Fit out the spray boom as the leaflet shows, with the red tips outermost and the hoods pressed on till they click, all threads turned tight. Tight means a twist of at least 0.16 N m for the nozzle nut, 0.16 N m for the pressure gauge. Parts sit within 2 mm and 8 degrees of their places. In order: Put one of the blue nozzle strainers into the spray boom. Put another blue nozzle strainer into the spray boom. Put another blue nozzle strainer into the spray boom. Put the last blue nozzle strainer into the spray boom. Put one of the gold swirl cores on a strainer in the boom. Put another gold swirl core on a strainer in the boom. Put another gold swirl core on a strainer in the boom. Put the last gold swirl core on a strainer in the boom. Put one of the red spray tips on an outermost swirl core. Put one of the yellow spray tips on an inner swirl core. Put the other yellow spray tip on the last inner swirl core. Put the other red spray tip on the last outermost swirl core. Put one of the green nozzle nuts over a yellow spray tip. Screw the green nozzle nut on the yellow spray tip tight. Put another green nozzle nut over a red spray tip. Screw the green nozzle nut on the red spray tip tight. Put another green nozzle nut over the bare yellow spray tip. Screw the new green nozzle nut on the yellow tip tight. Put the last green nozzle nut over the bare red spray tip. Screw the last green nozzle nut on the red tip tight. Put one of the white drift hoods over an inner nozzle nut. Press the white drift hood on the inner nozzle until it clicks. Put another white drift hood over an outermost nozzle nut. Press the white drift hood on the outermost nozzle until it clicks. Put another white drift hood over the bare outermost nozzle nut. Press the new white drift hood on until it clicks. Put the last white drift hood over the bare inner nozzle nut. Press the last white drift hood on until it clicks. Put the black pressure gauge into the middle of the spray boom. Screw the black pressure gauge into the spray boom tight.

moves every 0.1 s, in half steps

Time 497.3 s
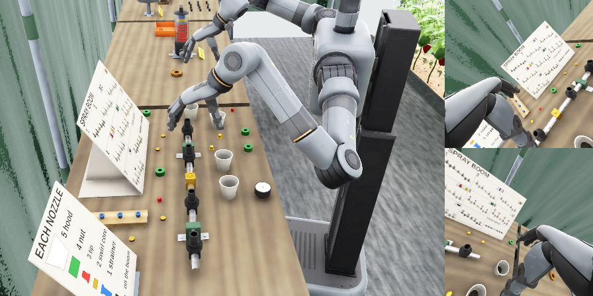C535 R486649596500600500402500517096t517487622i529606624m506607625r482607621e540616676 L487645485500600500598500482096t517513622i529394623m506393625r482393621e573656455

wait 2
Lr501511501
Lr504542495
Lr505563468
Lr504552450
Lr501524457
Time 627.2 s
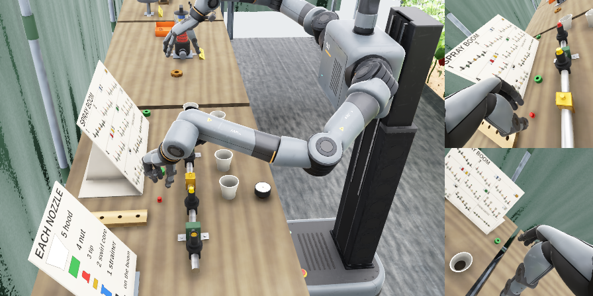C535 R465657633500600500402500480096t517487622i529606623m506607625r482607621e559621690 L460696487501600501574501433026t516474624i525432625m506432625r487460567e565656467

L472558516499490503500
R499500498 L489546506
L498528501500498500500
L500514500
hold
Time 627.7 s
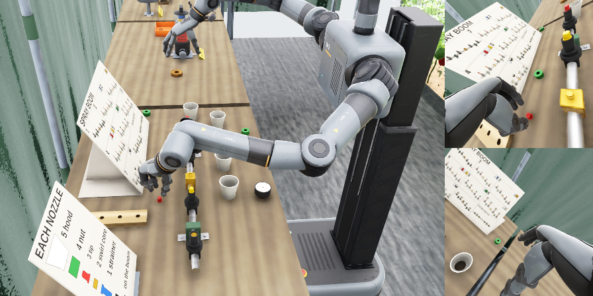C535 R464657632500600500402500480096t517487622i529606623m506607625r482607621e559621690 L457704489500600501577501436026t516474624i525432625m506432625r487460567e563659471

hold
R501500502 L501500502
hold
hold
hold
L501514502t500498500i500501500m500501500
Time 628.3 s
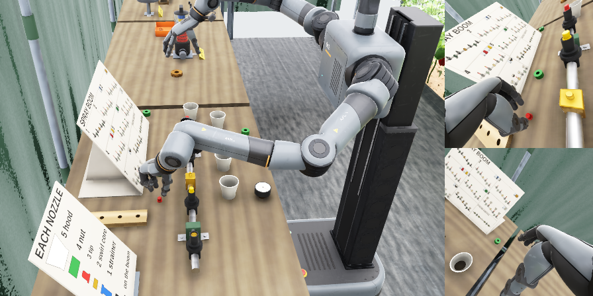C535 R464657633500600500402500480096t517487622i529606623m506607625r482607621e559621690 L457705489500600501577501436026t516474624i525432625m506432625r487460567e563660471

L501530502t501494499i500503499m500503499r500500499
L500536500t500497500i500503500m500503500r500499500
L497532499t500498500i500501500m500501500r500499500
L500522500t500495499i500502500m500503499r500500499
L500512500t500501500i500501500m500501500r500501500
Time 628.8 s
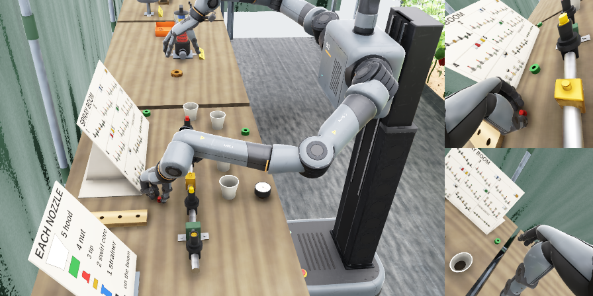C535 R464657633500600500402500480096t517487622i529606623m506607625r482607621e559621690 L457713489500600501577501436019t517470623i525434625m506435624r487459566e563662473

L500506500t500497499i500502499m500503499
Lt500502500i500501500m500500501r500500501
Lt500498500i500501500m500501500
Lt500501501i500500501m500501501
Lt500498501i500504500m500505500
Lt500497500m500505500
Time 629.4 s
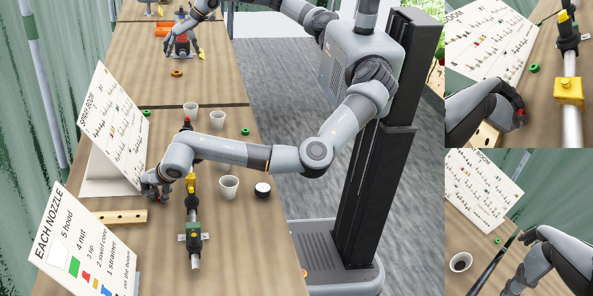C535 R464657633500600500402500480096t517487622i529606623m506607625r482607621e559621690 L457713489500600501577501436013t517468624i525438625m506439625r487460567e563663473

Lt500495500i500505500m500506500
Lt500495500i500504500m500505500
Lt500496500i500504500m500505500
Lt500501500i500501500m500506500
Lt501496499i500502499m500502499
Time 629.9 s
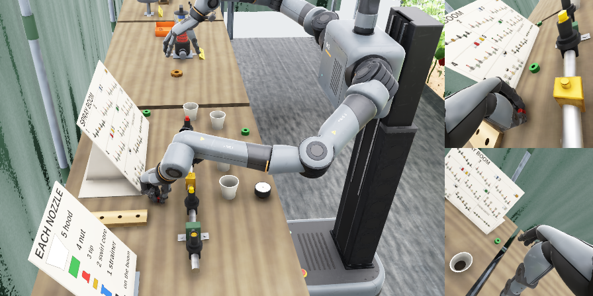C535 R464657633500600500402500480096t517487622i529606623m506607625r482607621e559621690 L457713489500600501577501436005t517465624i525442625m506447625r487460567e563663473

Lt501491497i500504498m500502498r500500497
Lm500500498
Li500505499m500502499r500500497
Lm500503499r500500497
Lr500500497
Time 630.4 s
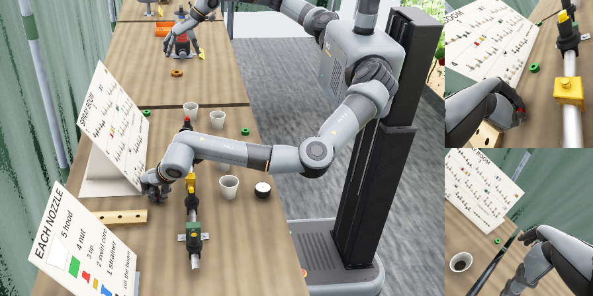C535 R464657633500600500402500480096t517487622i529606623m506607625r482607621e559621690 L457713489500600501577501436003t517463623i525441625m506446624r487460562e563663473

Lr500500497
hold
L502498499i500506498m500502499r500500497
L502486499
L501472497
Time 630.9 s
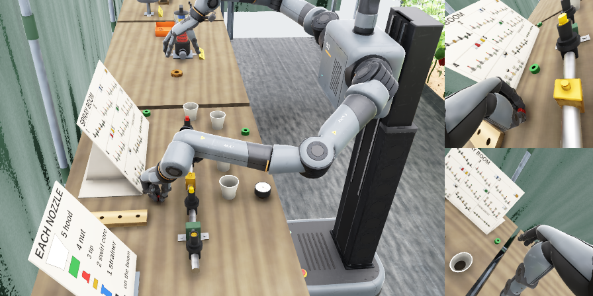C535 R464657633500600500402500480096t517487622i529606623m506607625r482607621e559621690 L457711489500600501577501436002t517463623i525442625m506447624r487460558e563662472

L509452482r500499499
L519438464500498500500e521474468
R502498499 L531438443e531470460
L541442427500496500500r500499499
R501498497 L544450418500496500500t501492498
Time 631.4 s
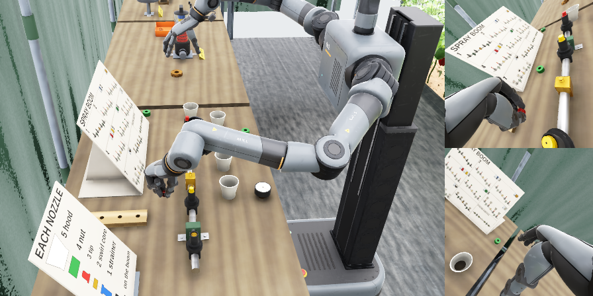C535 R465657632500600500402500480096t517487622i529606623m506607625r482607621e559621690 L465696475499600501578501438002t517463623i525442625m506447624r487458557e569656464

L545456415500496500500t502491497i499507497m500503498r500499499
R500500500 L545460415500496500500t502489496i499508497
L545462415501496497500t502493498i500506498m500502499
R501500502 L546466412501496497500m500501500
L546470412500494500500
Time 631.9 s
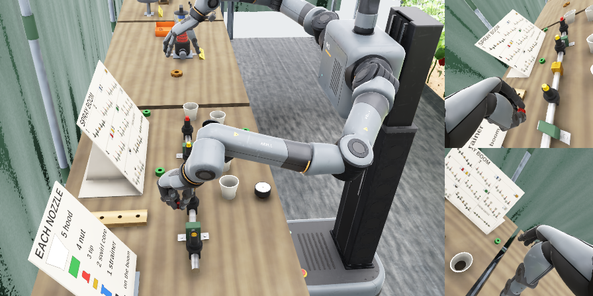C535 R464657633500600500402500480096t517487622i529606623m506607625r482607621e559621690 L477686451500600501581501441002t517463623i525442625m506447624r486458557e579650456

L548472412500494500500t501493498
L547476414500496500500
L536484433500496500500
L524494454
L511502477
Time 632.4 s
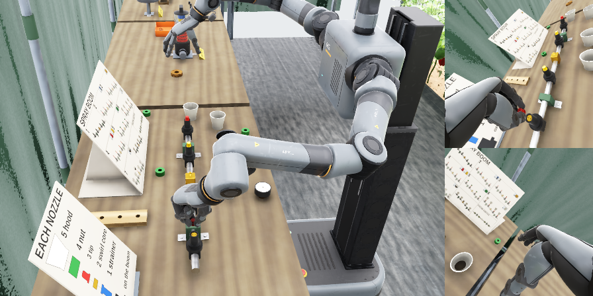C535 R465657632500600500402500480096t517487622i529606623m506607625r482607621e559621690 L487681433499600501583501444002t517463623i525442625m506447624r486458557e585646453

L502504493
hold
hold
hold
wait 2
L501514502
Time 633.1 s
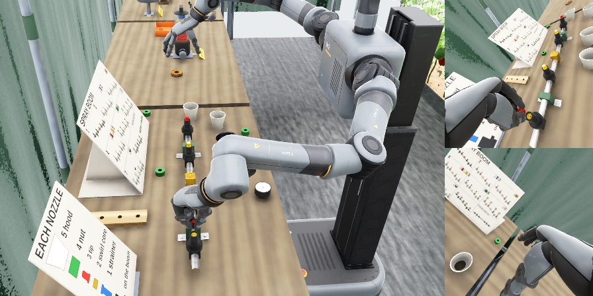C535 R465657633500600500402500480096t517487622i529606623m506607625r482607621e559621690 L487682433499600501583501444002t517463623i525442625m506447624r486458557e585646453

L501528502
L500530500e502504499
L500524500
L500516500
L503510501
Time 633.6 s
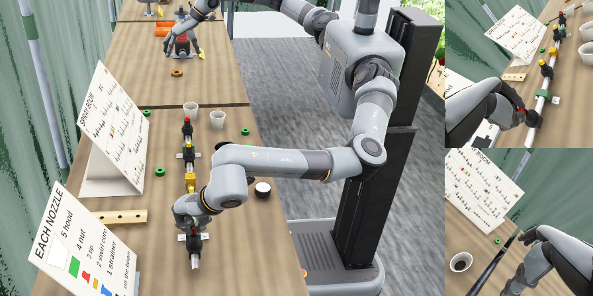C535 R464657633500600500402500480096t517487622i529606623m506607625r482607621e559621690 L487688433499600501583501444002t517463623i525442625m506447624r486458557e585648453

L502504499
L500500500t501495499i500505499m500501500
Lt500498500i500502500m500501500
Lt500501500i500499500m500499500
Lm500498500
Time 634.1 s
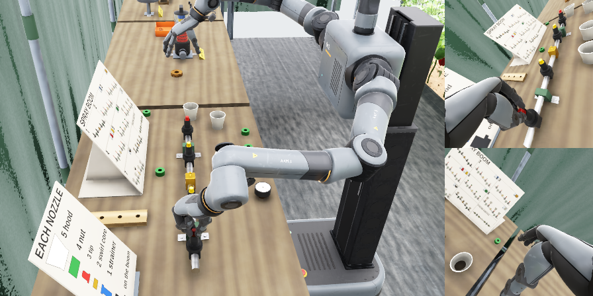C535 R465657633500600500402500480096t517487622i529606623m506607625r482607621e559621690 L487689433499600501583501444004t516464624i525441625m506447624r486458557e586648453

Lt500502500i500498500m500497500
Lt500502500i500497500m500497500
Lt500506500i501494500m500492500r500501502
Lt500506500m500490500r500501505
Lr500501505
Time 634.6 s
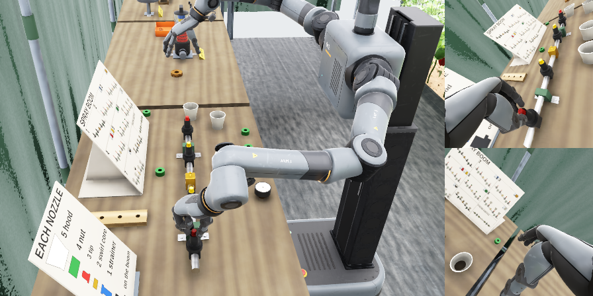C535 R465657633500600500402500480096t517487622i529606623m506607625r482607621e559621690 L487689433499600501583501444016t516469623i525435625m506439624r487458559e585648453

Lr500501506
Li500500499r500501505
Lr500501504
hold
Lr500500501
Lr500500501
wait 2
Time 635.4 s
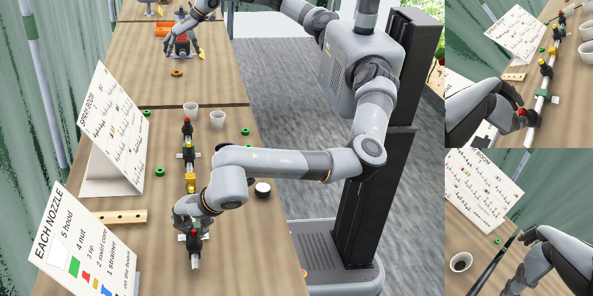C535 R465657633500600500402500480096t517487622i529606623m506607625r482607621e559621690 L487689433499600501583501444021t516471624i525434624m506434624r487460567e585648453

L500488500t500507500i501494500m500494500
L501474504t500512500i501489500m500489500
L508462523500506500500
L516458547500514500500
L524468572500522500500
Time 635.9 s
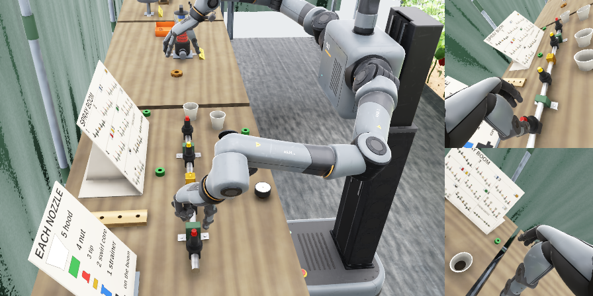C535 R464657632500600500402500480096t517487622i529606623m506607625r482607621e559621690 L488682438499600501580501440042t516482624i526424624m506424624r487460567e588646451

L529484592499528498500
L531494597499530498500
L532500599502530499500
L532504599502530499500e521498495
L532504599502530499500e516500497
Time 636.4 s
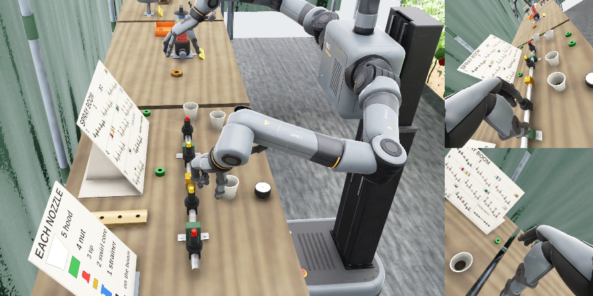C535 R464657633500600500402500480096t517487622i529606623m506607625r482607621e559621690 L497680464500600500560500420043t516483623i526423624m506423624r487460567e596646449

L532508599502530499500
L531510597502530499500
L531512597502530499500
L531512597502530499500
L531514597502530499500
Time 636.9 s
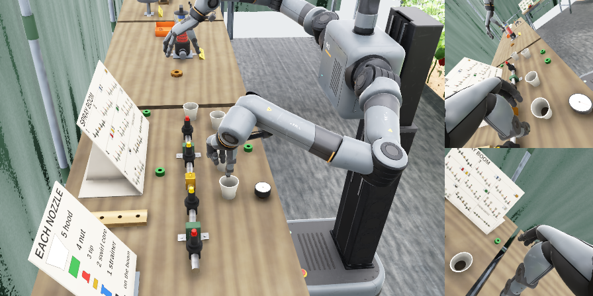C535 R464657633500600500402500480096t517487622i529606623m506607625r482607621e559621690 L506682491500600501535501407043t516483623i526423624m506423624r487460567e597649450

L531514597500528500500
L531516597500528500500
L531518597502530499500
L531520597502530499500e469520515
L530520595502528499500
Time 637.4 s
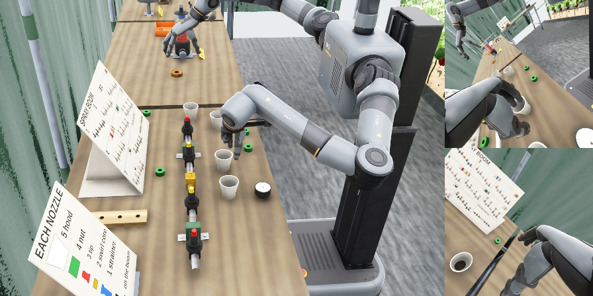C535 R465657633500600500402500480096t517487622i529606623m506607625r482607621e559621690 L515687518500600501508501400043t516483623i526423624m506423624r487460567e590655453

L530522595500528500500
L530524595500528500500
L530528595502528499500
L530530593502528499500
L530536589501528502500
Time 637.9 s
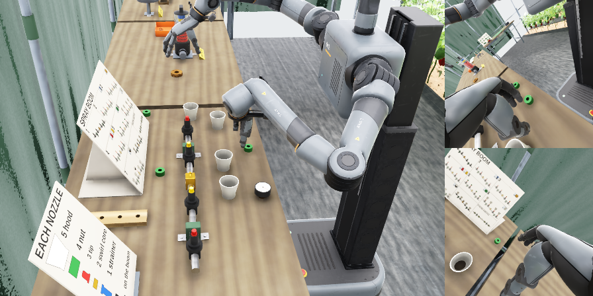C535 R465657633500600500402500480096t517487622i529606623m506607625r482607621e559621690 L523694544501600501481501402043t516483623i526423624m506423624r487460567e579663461

L528540581501526502500
L520538559500518500500
L512534534502510499500
L505524513
R501500497 L503512501
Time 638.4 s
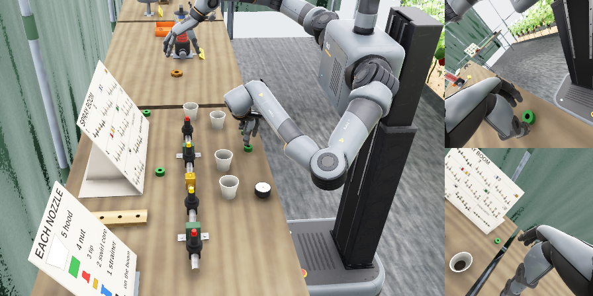C535 R464657633500600500402500480096t517487622i529606623m506607625r482607621e559621690 L528703558500600501467501406043t516483623i526423624m506423624r487460567e573669469

L501504497
hold
L498500501
hold
hold
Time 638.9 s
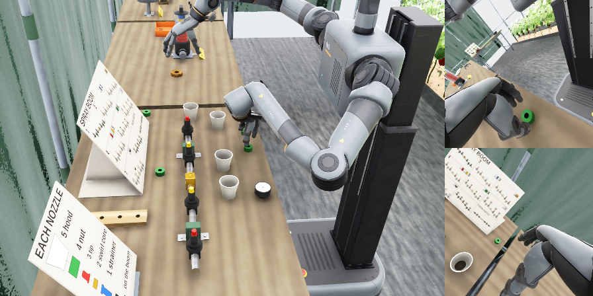C535 R465657632500600500402500480096t517487622i529606623m506607625r482607621e559621690 L528704558500600501467502406043t516483623i526423624m506423624r487460567e573669469

hold
L500514500t501496500i500504500m500504500
L501530502
L501534502t500499500i500501500m500501500
L500532500t500495500i500501501m500501500r500500499
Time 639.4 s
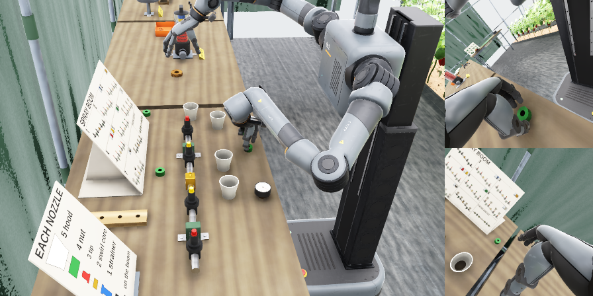C535 R465657632500600500402500480096t517487622i529606623m506607625r482607621e559621690 L527710558500600502467502406038t517480624i526426624m506426624r487460567e574671469

L502524499t500499500m500501500r500499500
L502512499t500496500i500502500m500502500
L500504500t500501500r500500501
hold
Lt500501500
Lt500497500i500502500m500502500
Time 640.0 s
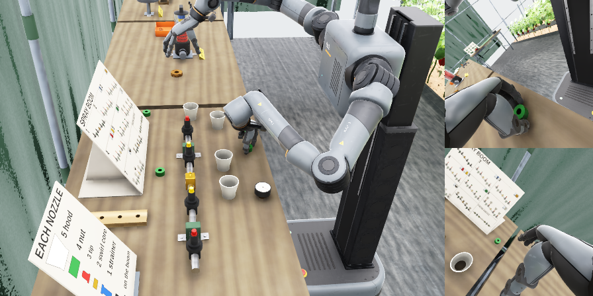C535 R465657632500600500402500480096t517487622i529606623m506607625r482607621e559621690 L528712558500600502467502406034t517479624i526428624m506428624r487460567e575672470

Lt500495500i500504500m500504500
Lm500504500
Lt500496500i500504500m500504500
Lt500496500i500504500m500505500
Lt500501500i500504500m500500501
Lt500497500i500501500m500501500r500500499
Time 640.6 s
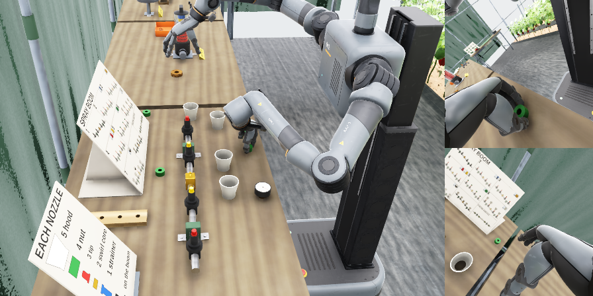C535 R465657632500600500402500480096t517487622i529606623m506607625r482607621e559621690 L528712558500600502467502406025t517474624i525433625m506433625r487460567e575672470

Lt501491497i500502499m500503498r500500498
Lt502484496i500504499m500506497r500500497
Lt502484495i500506498m500507497r500500497
Lt501486496i499508498m500508497r500500497
Lr500500497
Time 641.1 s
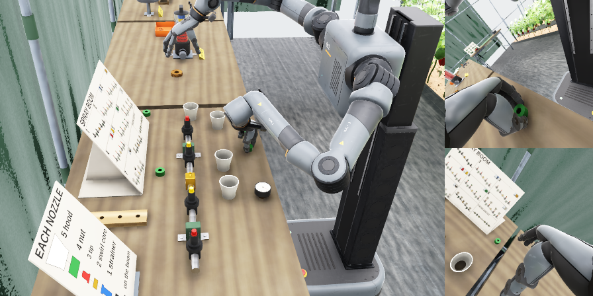C535 R465657632500600500402500480096t517487622i529606623m506607625r482607621e559621690 L528712558500600502467502406022t517471623i525433624m506433624r487460563e575672470

Lr500500497
Lm500508498r500500497
hold
L500498500r500499497
L499488498
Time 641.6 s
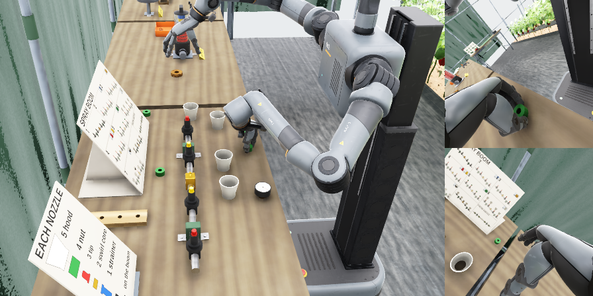C535 R465657632500600500402500480096t517487622i529606623m506607625r482607621e559621690 L528712558500600502467502406022t517472623i525433624m506433625r487459559e575672470

L498474494500498500500
L491458480498490501500r500499499
L481446464500482500500
L471444446500472500500
L467450435500466500500
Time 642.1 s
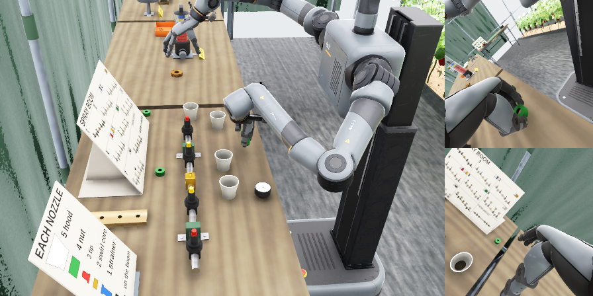C535 R465657633500600500402500480096t517487622i529606623m506607625r482607621e559621690 L524701550500600501480501402022t517472623i525433624m506433625r487458557e577667465

L465456429500466500500
L464462430500466500500
L464464432500464500500
L464468432500464500500
L464470430500464500500
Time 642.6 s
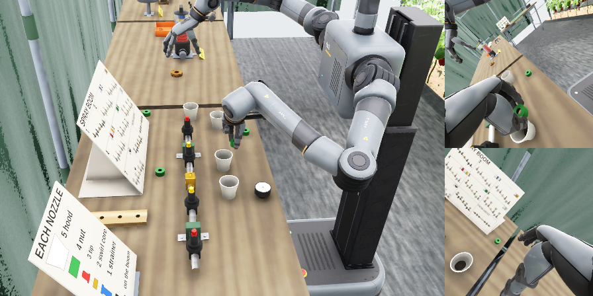C535 R465657632500600500402500480096t517487622i529606623m506607625r482607621e559621690 L514690531500600501514501401022t517472623i525433624m506433625r487458557e585659457

L463472428500464500500
L464474430498464501500
L464474430498464501500
L464476430500464500500
L466478431500466500500
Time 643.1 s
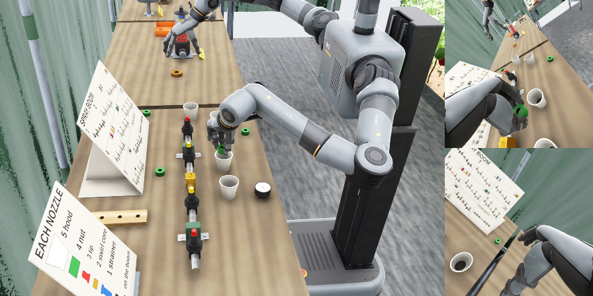C535 R465657632500600500402500480096t517487622i529606623m506607625r482607621e559621690 L503683512500600501547501412022t517472623i525433624m506433625r487458557e591653452

L466480431500466500500
L464480430500464500500
L464484430498464501500e506480494
L464484430498464501500e506480494
L464488430498464501500e501484496
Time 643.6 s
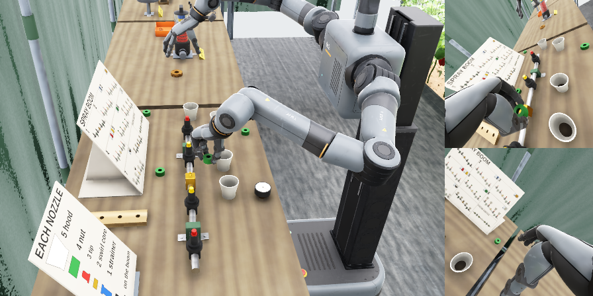C535 R465657632500600500402500480096t517487622i529606623m506607625r482607621e559621690 L493678493500600501574501432022t517472623i525433624m506433625r487458557e593649451

L464490432500464500500
L466498431500464500500
L467506433498466501500
L474518450498474501500
L483524470498484501500
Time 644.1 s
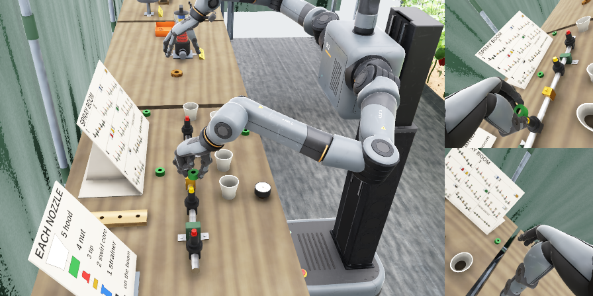C535 R465657632500600500402500480096t517487622i529606623m506607625r482607621e559622690 L484679475500600501591500458022t517472623i525433624m506433625r487458557e592648451

L493520485
L499510496
hold
L501502502
hold
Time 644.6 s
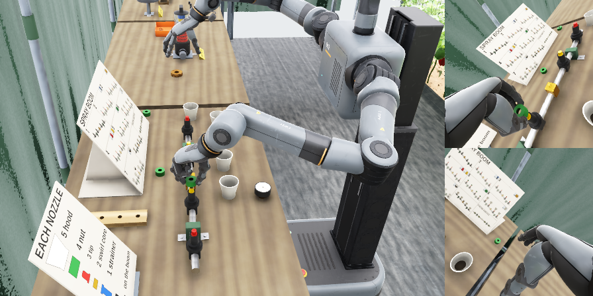C535 R465657632500600500402500480096t517487622i529606623m506607625r482607621e559622690 L483682473500600500592500461022t517472623i525433624m506433625r487458557e592649451

L500500500
hold
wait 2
L500516500
L500530500
L502532499
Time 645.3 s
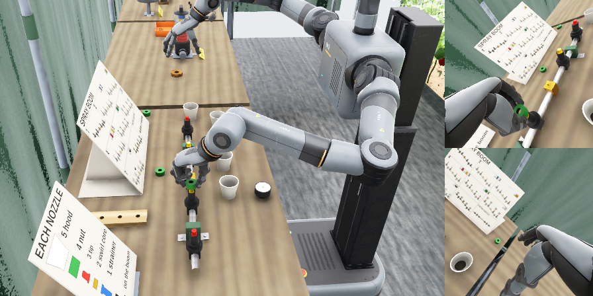C535 R465657632500600500402500480096t517487622i529606623m506607625r482607621e559622690 L483685473500600500592500461022t517472623i525433624m506433625r487458557e592650451

L502526499
L500522500
L500516500
L500508500
L500502500
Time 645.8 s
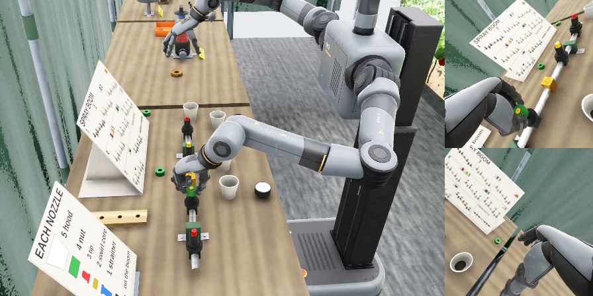C535 R465657632500600500402500480096t517487622i529606623m506607625r482607621e559622690 L483690473500600500592500461022t517472623i525434624m506434625r487458557e593652451

hold
hold
L500502500502516499500
L502502499502532499500
L502502499500538500500
L502502499500538500500
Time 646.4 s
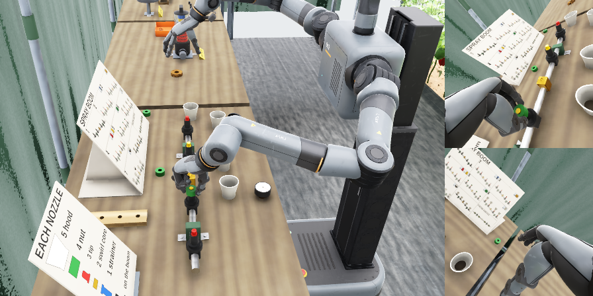C535 R465657632500600500402500480096t517487622i529606623m506607625r482607621e559622690 L483690473499600501583501444022t517472623i525434624m506434625r487458557e590652452

L502502499499538498500
L502502499499538498500
L502502499500538500500
L502502499500534500500t501490498i500506499m500505498r500499499
L502502499499522498500t500497499i500502499m500502499r500500499
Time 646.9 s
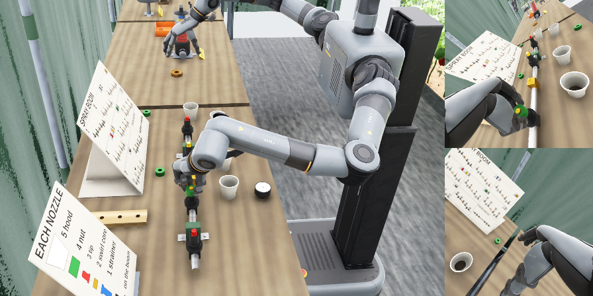C535 R465657632500600500402500480096t517487622i529606623m506607625r482607621e559622690 L483690473499600501559501419022t517472623i525434624m506434625r486458557e583653455

Lt500501500i500499500m500499500r500501500
Lt500501500i500498500m500499500r500501501
Lt500501500i500498500m500498500
Lt500502500i500498500m500498500
Lt500506500i500495500m500494500r500500501
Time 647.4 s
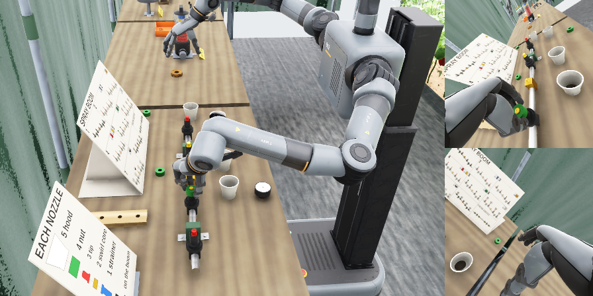C535 R465657632500600500402500480096t517487622i529606623m506607625r482607621e559622690 L484691473500600501556501417028t516475623i526431624m506430625r487458557e582653456

Lt500508500i501492500m500490500r500501505
Lt500507500m500492500r500502506
Lm500497500r500501506
Lr500500505
hold
